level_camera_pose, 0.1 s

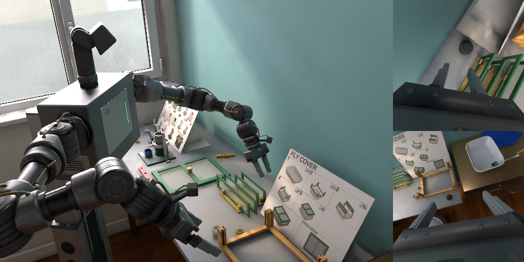R -25 619 754, 62 75 25, 37 0 -93, 110. L 240 902 1506, 33 88 -33, -71 0 -71, 44. Base. Camera 1002, -3 41 91, 100 7 0
R494655439562575525537500407110 L560725627533588467429500429044 B500500500

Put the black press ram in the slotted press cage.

R494655439562574525537500407110 L565727618530590468427500432044
